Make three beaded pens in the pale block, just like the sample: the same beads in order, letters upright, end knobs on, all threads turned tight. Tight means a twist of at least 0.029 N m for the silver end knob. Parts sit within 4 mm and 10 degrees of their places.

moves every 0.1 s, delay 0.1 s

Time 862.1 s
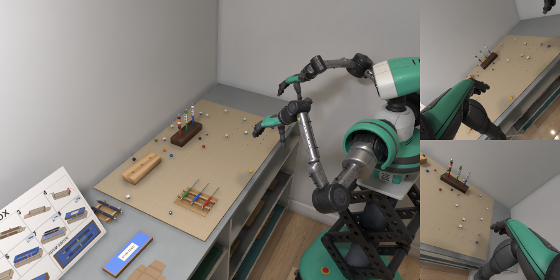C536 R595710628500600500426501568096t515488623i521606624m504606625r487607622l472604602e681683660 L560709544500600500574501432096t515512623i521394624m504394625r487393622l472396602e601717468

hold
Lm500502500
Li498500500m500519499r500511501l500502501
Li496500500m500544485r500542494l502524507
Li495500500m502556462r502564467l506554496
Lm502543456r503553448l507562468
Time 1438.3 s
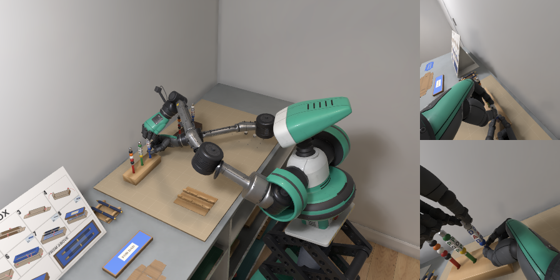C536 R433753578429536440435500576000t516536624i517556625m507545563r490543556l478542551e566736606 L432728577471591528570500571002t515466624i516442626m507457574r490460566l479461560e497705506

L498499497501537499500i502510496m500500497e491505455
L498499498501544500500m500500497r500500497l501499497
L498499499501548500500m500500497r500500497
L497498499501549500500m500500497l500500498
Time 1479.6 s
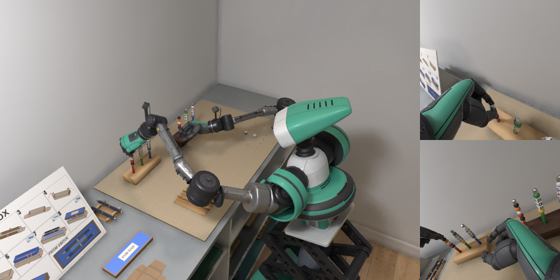C536 R468739585429536439435500576011t515528624i515566626m506543574r490540566l479539560e593731635 L417728550486591538594500535001t515465624i516443626m507455563r490458556l478458551e494711473

hold
hold
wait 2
Lt501496499i501505498
Lt500501500i500501500
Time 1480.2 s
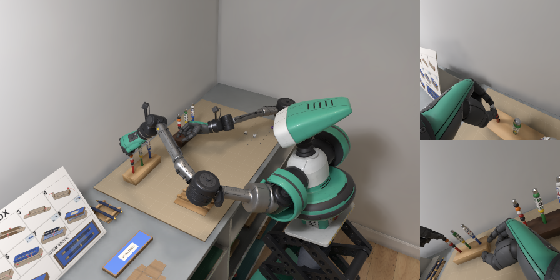C536 R468739585429536439435500576011t515528624i515566626m506543574r490540566l479539560e593731635 L417728550486591538594500535001t515465624i516443626m507455563r490458556l478458551e494711473

Li500499500
Lt500501500i500498500
Lt500502500i500498500
Lt500503500i499497500
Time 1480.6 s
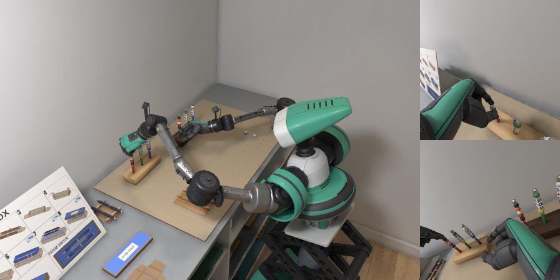C536 R468739585429536439435500576011t515528624i515566626m506543574r490540566l479539560e593731635 L417728550486591538594500535004t515467624i516442626m507455563r490458556l478458551e494711473

L500499500t500507500i499492499m500502503r500500503l500501501
Lt500504500i499493499m500501504r500501504l501502505
Lt500502500m500501508r500503504l500501504
Lt500499500i500499500r500501505l500501503
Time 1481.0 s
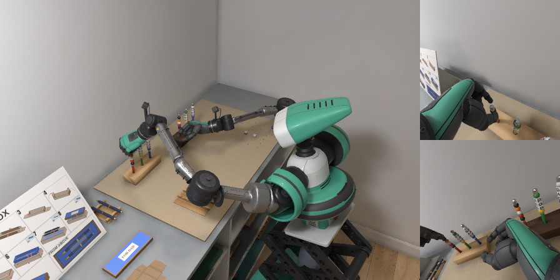C536 R468739585429536439435500576011t515528624i515566626m506543574r490540566l479539560e593731635 L417728550486591538594500535012t515473624i515435625m507456566r490458559l478460554e494711473

Ll500500502
Lm499500502r500500504
R502498499t500498500i500502499 L500498500t500503500i500498500m499500502l500500502
R510491496t500492500i500507499 L501489499t500509500i500492500m500500502r500500502
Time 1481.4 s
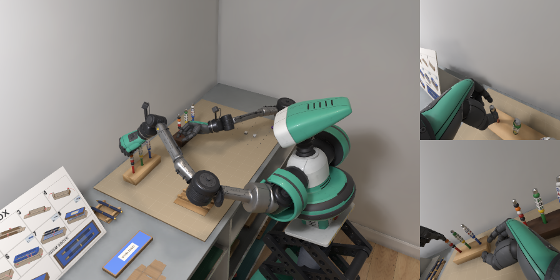C536 R468739585429536439435500576011t515528624i515566626m506543574r490540566l479539560e593731635 L417728550486591538594500535011t515472624i515434625m506457572r490460564l478460557e494711473

R520485493t500491500i500509500 L501480496i500492500m500500502r500500502l500500502
R532484496e521489510 L503479488l501501502
R541487500 L506483478
R545488502 L507489466
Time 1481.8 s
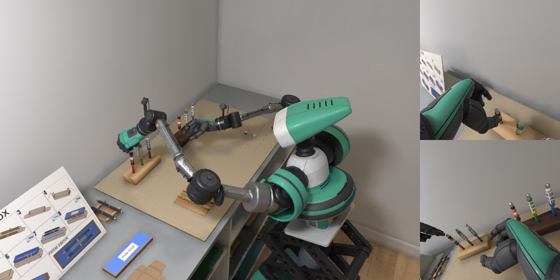C536 R478734584429536439435500576024t515520624i515574626m506543574r490540566l479539560e598728638 L417721547486591538594500535024t515480624i515426625m506457574r490460566l478461559e494709473

R545489502 L508493458e509505466
R540490502 L509496456
R534492502 L509495458
R526494502e524494504 L507496463
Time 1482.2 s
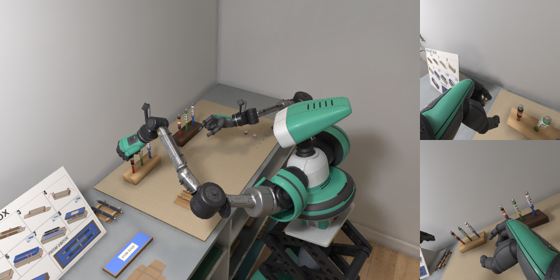C536 R497730585429536439435500576024t515519624i515574626m506543574r490540566l479539560e614727643 L421718529485591538593500536024t515481624i515426625m506457574r490460566l479461560e498712460

R519496502 L506497469
R510497501 L504497477
L503498484
L502499491
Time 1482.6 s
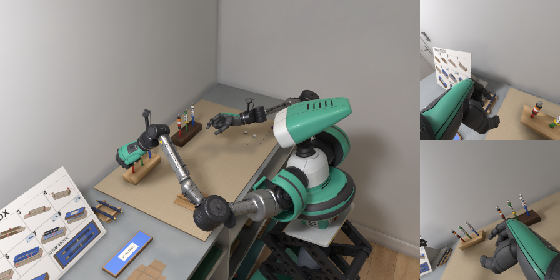C536 R504728585429536439435500576024t515519624i515574626m506543574r490540566l479539560e622725645 L423717517485591538594500535024t515481624i515426625m506457574r490460566l479461560e501716451

hold
hold
hold
hold
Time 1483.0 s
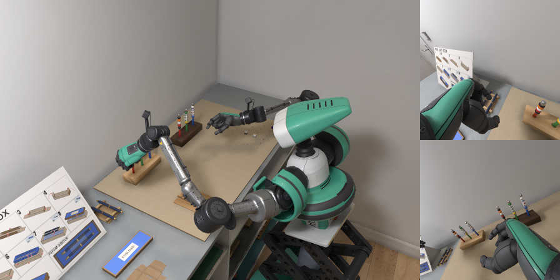C536 R503728585429536439435500576024t515519624i515574626m506543574r490540566l479539560e622725645 L423717515486591538594500535024t515481624i515426625m506457574r490460566l479461560e501717449

hold
hold
hold
hold
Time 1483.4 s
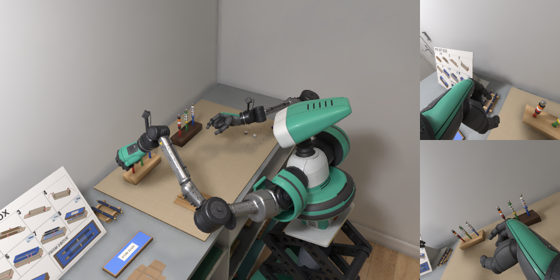C536 R503728585429536439435500576024t515519624i515574626m506543574r490540566l479539560e622725645 L423717515486591538593500535024t515481624i515426625m506457574r490460566l479461560e501717449

hold
hold
